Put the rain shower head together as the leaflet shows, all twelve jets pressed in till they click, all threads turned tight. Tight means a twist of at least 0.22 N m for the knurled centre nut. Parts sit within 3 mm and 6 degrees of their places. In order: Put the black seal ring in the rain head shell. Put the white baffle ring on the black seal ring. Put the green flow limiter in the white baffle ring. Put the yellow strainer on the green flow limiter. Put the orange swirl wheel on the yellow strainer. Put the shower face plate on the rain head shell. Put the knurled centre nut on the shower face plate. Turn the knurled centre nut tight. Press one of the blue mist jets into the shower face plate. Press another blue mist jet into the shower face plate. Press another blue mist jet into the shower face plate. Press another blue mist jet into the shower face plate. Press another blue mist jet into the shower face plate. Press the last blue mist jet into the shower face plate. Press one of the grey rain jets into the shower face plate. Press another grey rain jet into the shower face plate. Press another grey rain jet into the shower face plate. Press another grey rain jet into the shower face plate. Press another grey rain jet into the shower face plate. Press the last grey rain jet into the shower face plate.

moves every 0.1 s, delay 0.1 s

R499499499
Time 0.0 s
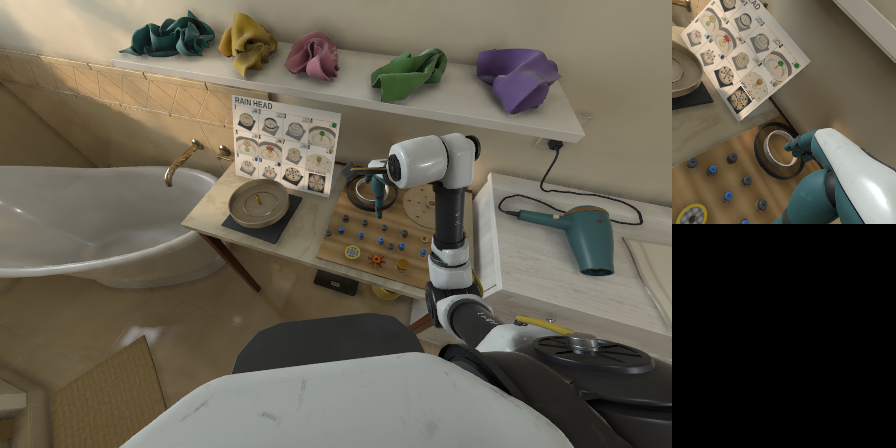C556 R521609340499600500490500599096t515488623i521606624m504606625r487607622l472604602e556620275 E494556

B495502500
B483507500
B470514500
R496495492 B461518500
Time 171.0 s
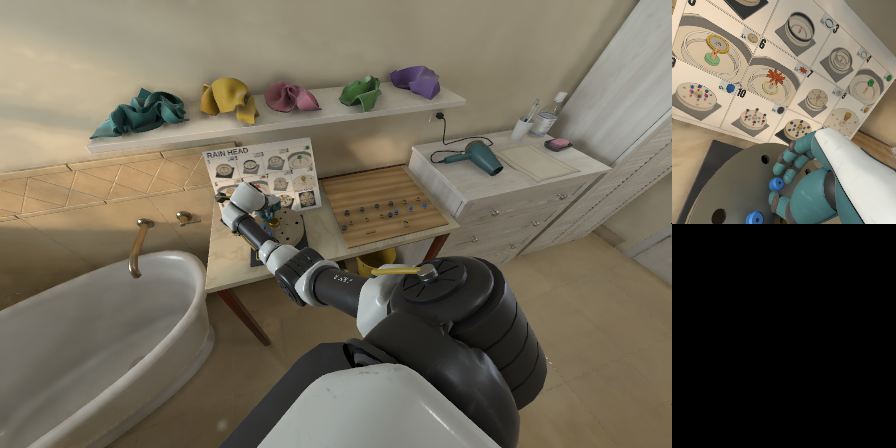C548 R433654393500600501509499600024t515528624i524568625m506566624r490542558l478541552e479608303 E453548

R501488513509500499500r500497504l500499503
R500495511508500499500r500499505l501499505
R500502505
R500508500r500501503l501500504
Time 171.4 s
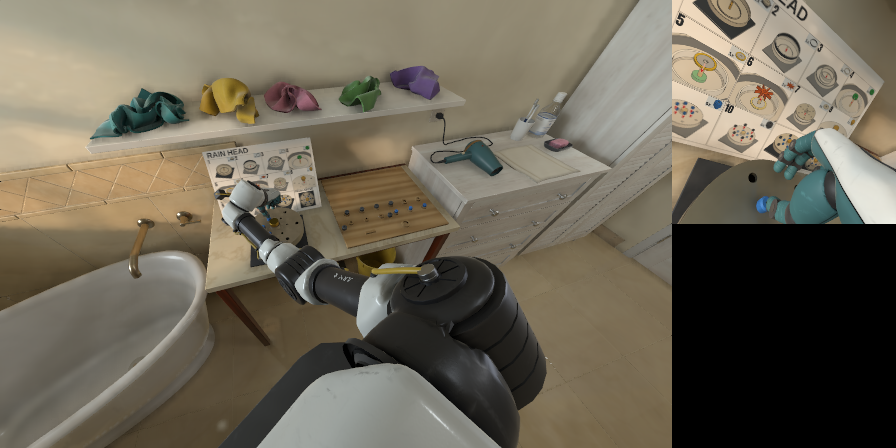C548 R433652397501599510509490599027t515526625i524568626m506568625r490540564l479539558e479608304 E453548

R501510499
R501510498r500500501l500500501
R502508498
R501502499
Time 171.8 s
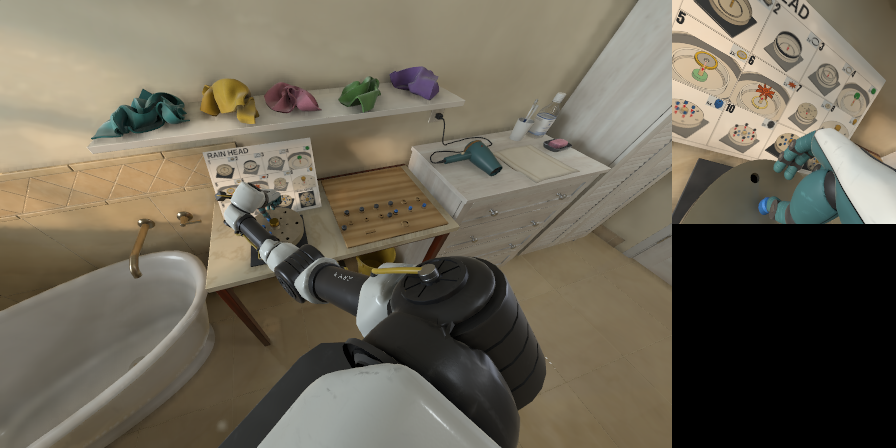C548 R432653399500599510509490599027t515526624i524568626m506568625r490540566l479539560e479607306 E453548

R502495499
R508489500
R517485501500501500500
R530488502500502500500
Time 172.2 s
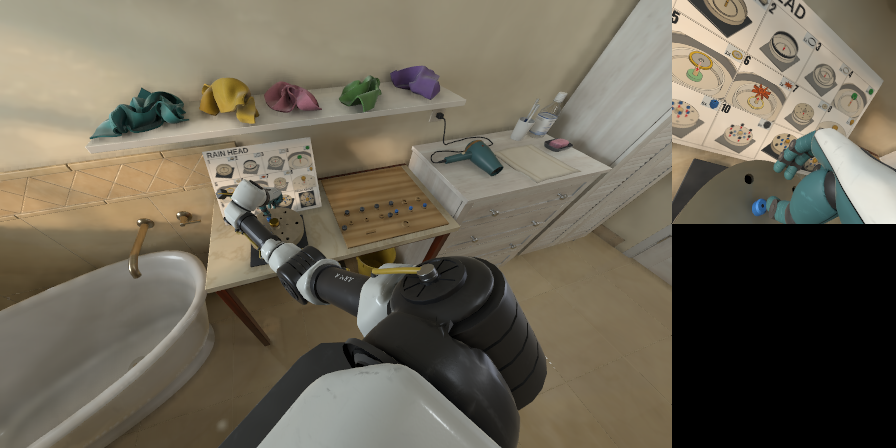C548 R436650398501600510509490599027t515526625i524568626m506568625r490540566l479539560e482609304 E453548

R541492504500503500500
R550498506499503500500
R554501508499503500500
R556504508499503500500
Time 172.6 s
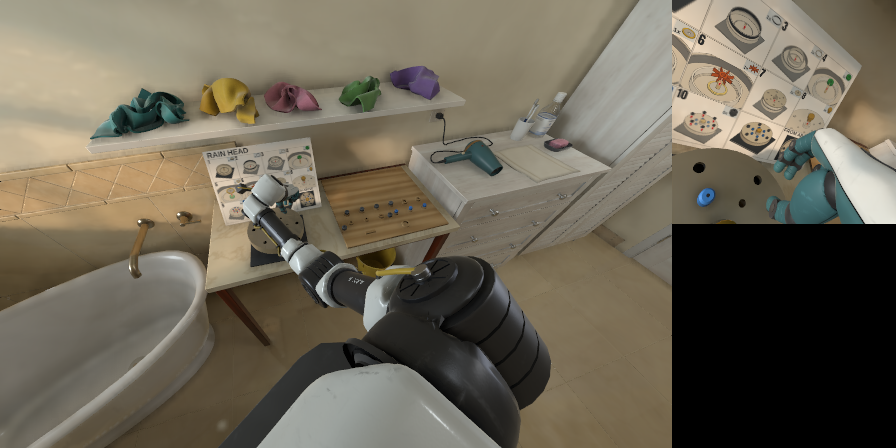C548 R455649401501600509513491599027t515526625i524568626m506568625r490540566l479539560e495616305 E453548

R556505508499503500500
R555505508498503500500
R555505508498504500500
R556506508499504500500
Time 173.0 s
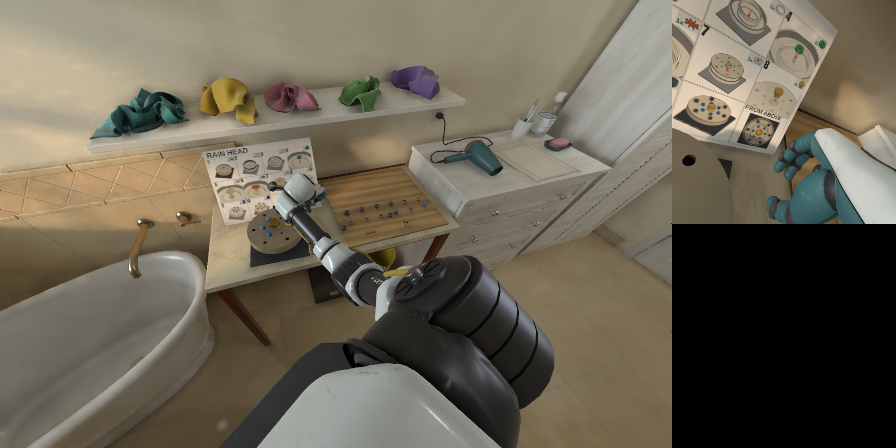C548 R478652405501600507518493598027t515526625i524568626m506568625r490540566l479539560e513620308 E453548

R556507507499503500500
R555506507499503500500
R556506508499503500500
R556506508499503500500
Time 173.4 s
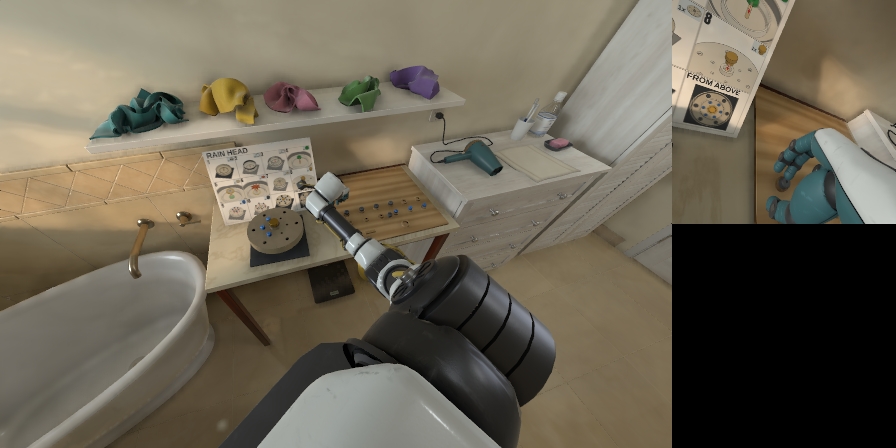C548 R501656408501600505522495597027t515526625i524568626m506568625r490540566l479539560e533618310 E453548

R555506508499503500500
R555506508499504500500
R555506508499504501500
R555506508499503501500
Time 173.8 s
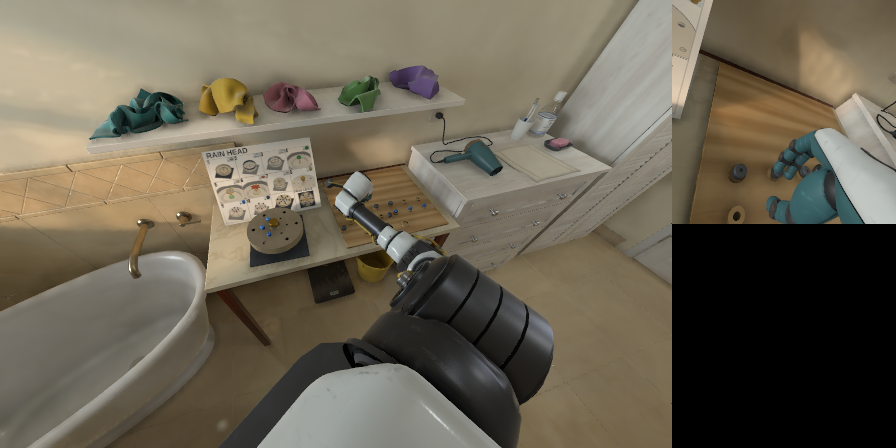C548 R523659412501600503527497596027t515526625i524568626m506568625r490540566l479539560e550611312 E453548

R556506508499503500500
R555506507499503500500
R554506507499503500500
R548505506499503500500
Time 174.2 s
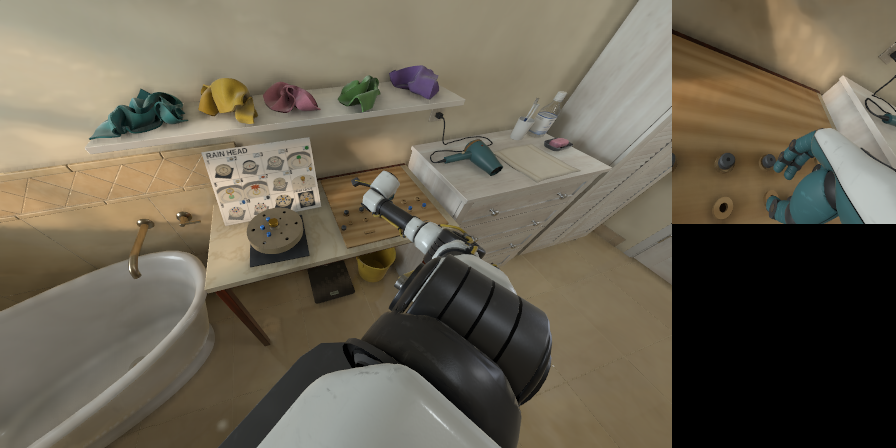C548 R546663415500600501531499595027t515526625i524568626m506568625r490540566l479539560e562602313 E453548

R542504506499503500500
R533503504
R525501503500502500500
R514500501
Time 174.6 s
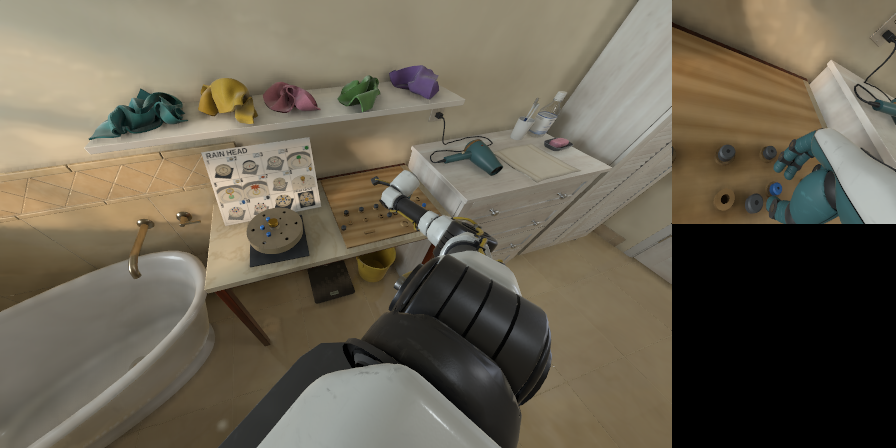C548 R561665417499600500534500594027t515526625i524568626m506568625r490540566l479539560e564599314 E453548

hold
R500498499
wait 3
R499498498
R498498498
hold
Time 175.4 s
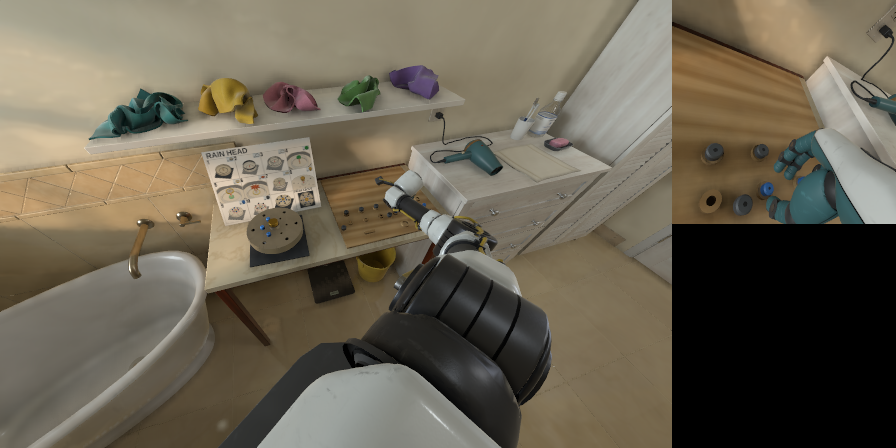C548 R562665418500600500535500594027t515526625i524568626m506568625r490540566l479539560e564599315 E453548

hold
hold
R499506499t500505500i499493500m501495500
R499513499
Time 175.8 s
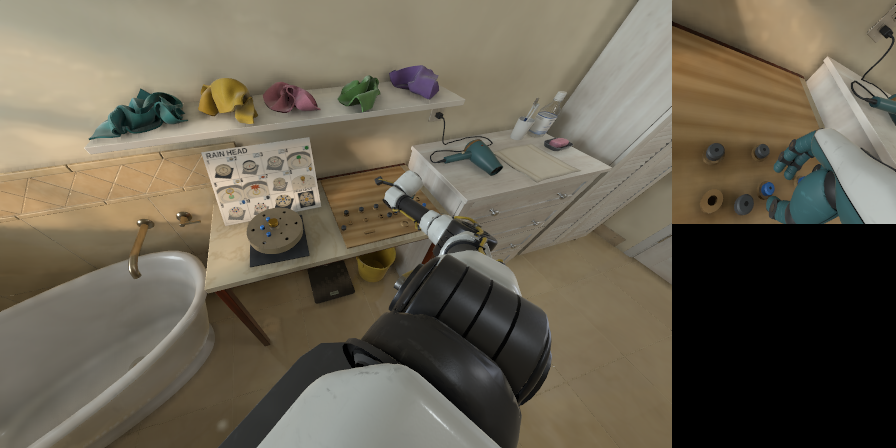C548 R562666418500600500535500594025t515527625i524567626m506567625r490540566l479539560e563599315 E453548

R499516498t500505500i500493500m500495500
R499512499t500505500i500493500m500495500
R499506498t499505500i500493500m500495500
R499501498t499505500i500492499m500495500
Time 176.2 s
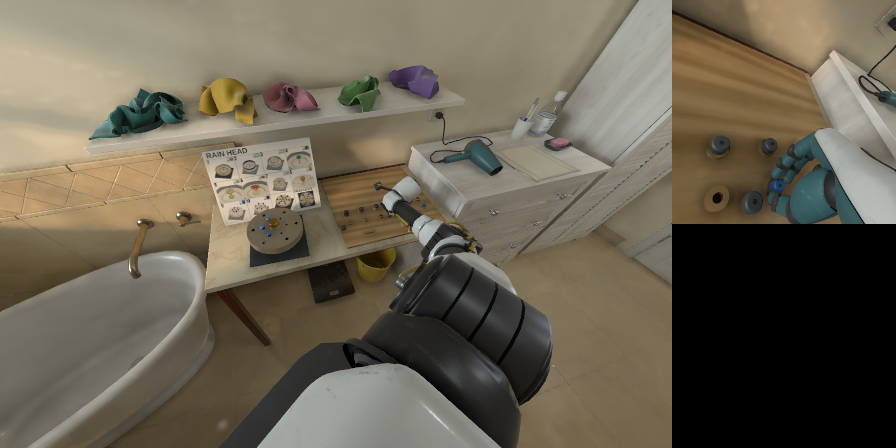C548 R562672418500600500535500594011t515533625i524557626m506560626r490540566l479539560e558603315 E453548

Rt500502500i500497499m500499500
Rt501512496i498494497m499495497r500500499l500500499
Rt503522491i497490496m499491495r500500497l500500497
Rt503527488i497486494m499487494l501500497
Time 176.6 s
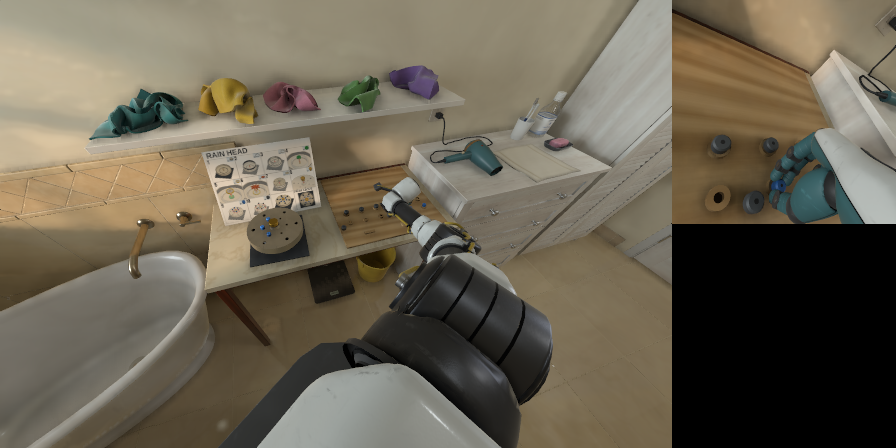C548 R562672418500600500535500594007t515535624i524556626m506559625r490540565l479539558e558603315 E453548

Rt503525489r500500497
Ri496484494m500486494r500500497l501501497
Ri496485494m500486493
R500494498r500500497l500500498
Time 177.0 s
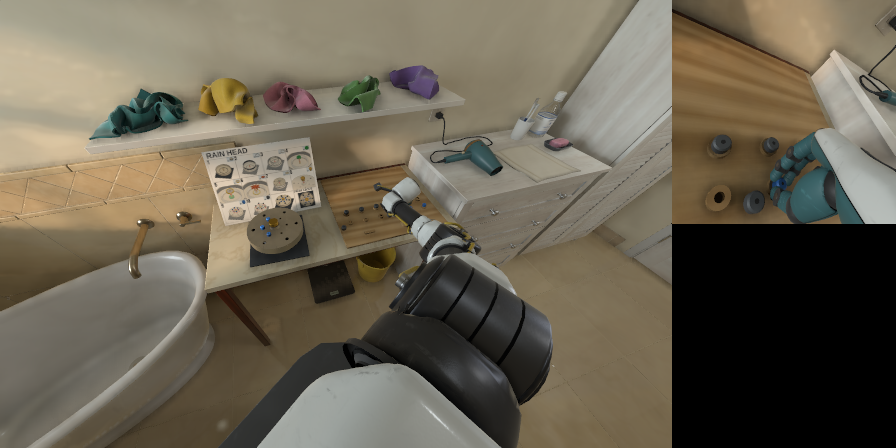C548 R562672418500600500535500594005t516537624i524555626m506560625r490540561l479540555e558603315 E453548

R500489498r500501497l500500498
R496483497
R490480495
R479481491500501500500r499501498l500501499
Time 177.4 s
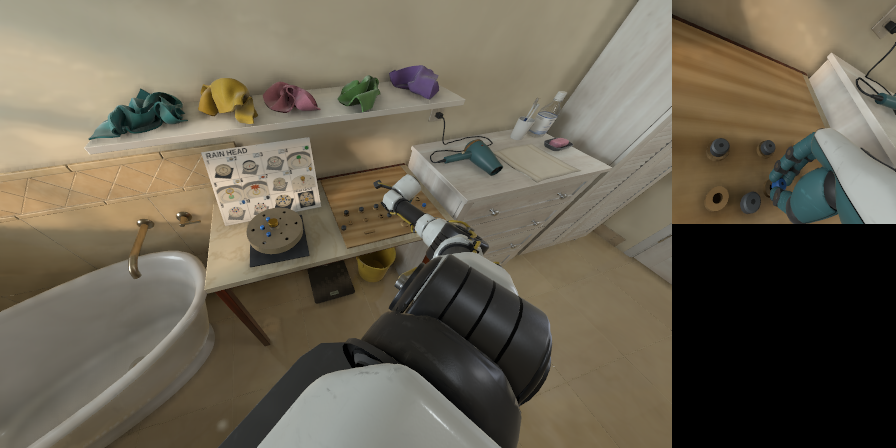C548 R560667417500600500535500594005t516537624i525554626m506559625r490541558l479540553e563600314 E453548

R466485486500502500500
R455488483500503500500
R447489480499504500500r500501499l500501499
R444488479499504500500
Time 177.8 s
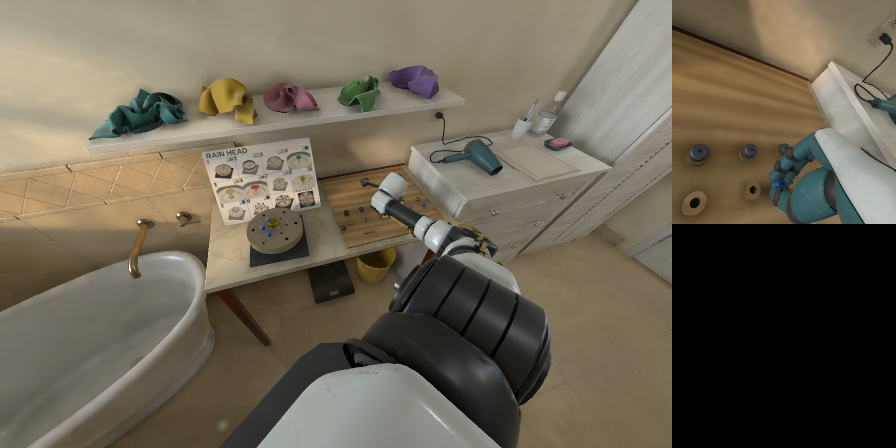C548 R544662411500600500539500592005t516537624i525554626m506559625r490542557l478541552e563603312 E453548

R443489479500503500500
R444490479500503500500
R444490479499503500500
R444489479499504500500
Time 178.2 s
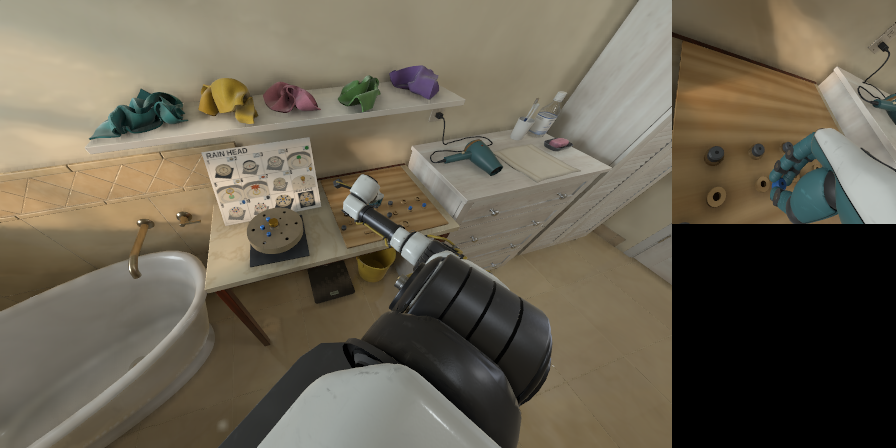C548 R521658403500600500543500590005t516537624i525554626m506559625r490542556l478542551e551613309 E453548

R443489479500504500500
R443490479500503500500
R444490479500503500500
R445490479500503500500
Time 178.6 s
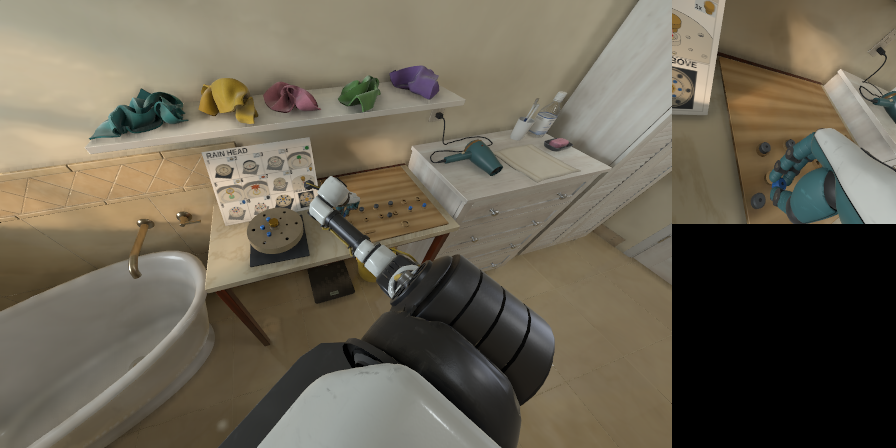C548 R498654395500600500548500588005t516537624i525554626m506559625r490542556l478542551e529622305 E453548

R444490479500504500500
R445490479500504500500
R444489478500504500500
R445490478500503500500
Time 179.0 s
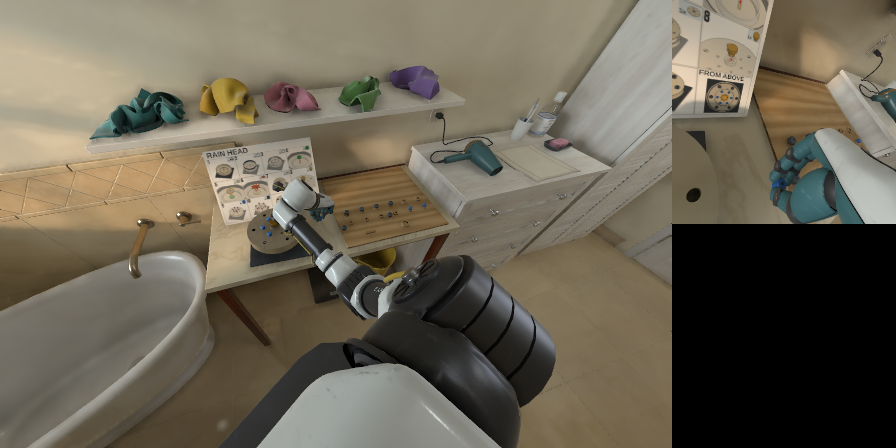C548 R475651386500600501552500585005t516537624i525554626m506559625r490542556l478542551e506623300 E453548

R444491479500503500500
R446493479499503500500
R450495480500503500500
R461501484500503500500
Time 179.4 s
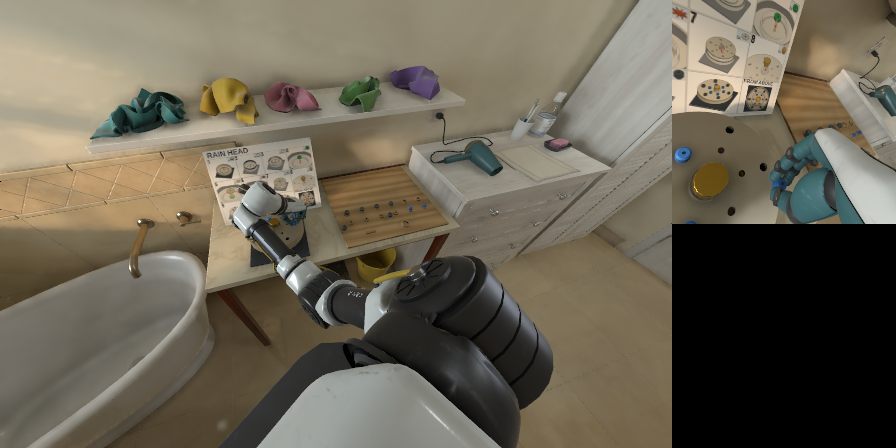C548 R453648378500600500556500583005t516537624i525554626m506559625r490542556l478542551e486619295 E453548

R476511490
R490514495
R497508497
R500501498
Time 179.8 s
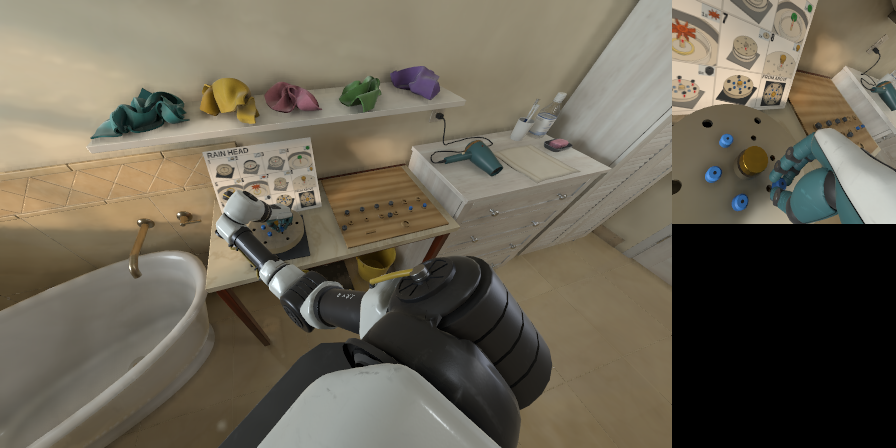C548 R447653376500600500558500582005t516537624i525554626m506559625r490542556l478542551e482617293 E453548

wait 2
R500498499
hold
R501498500
Rt504524490i495486493m499485492r500501500
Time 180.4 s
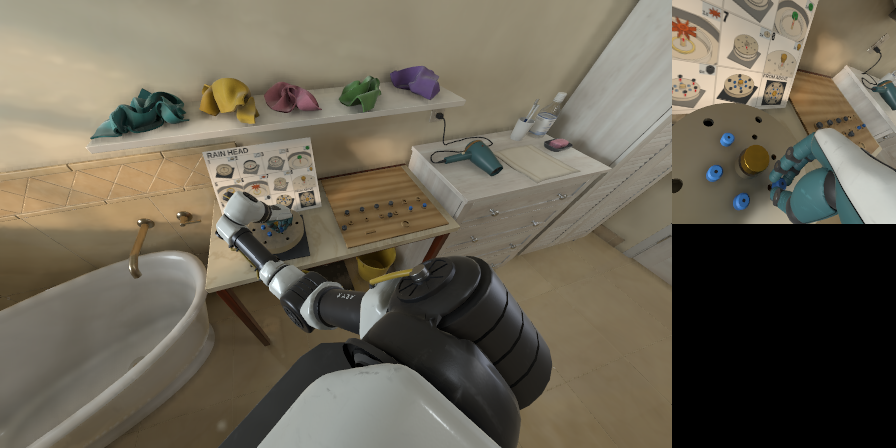C548 R447653376500600500557500582005t516537624i525554626m506559625r490542556l478542551e482617293 E453548

hold
hold
R500500499
R499503499t503517494i498490496m500489495r500500499
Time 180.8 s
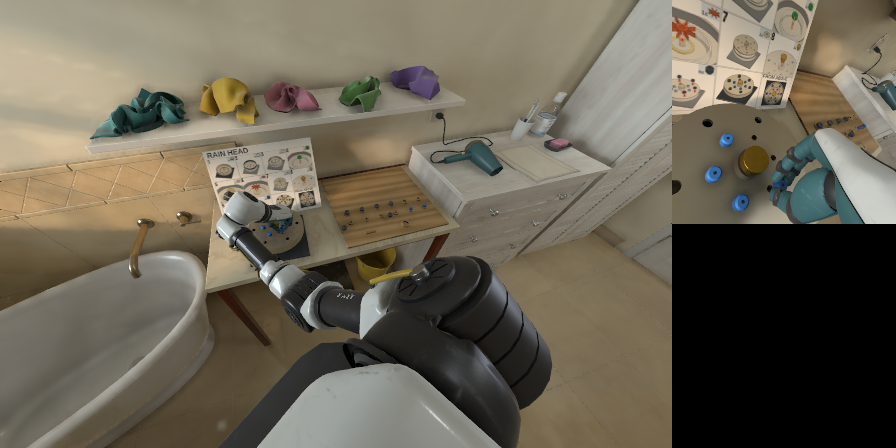C548 R447653376500600500557500582005t516536624i523554625m506559625r490543556l478542551e482617293 E453548

R499505500
R499504499t502517494
R500504499
R501505498t502521492i498489496m499489495
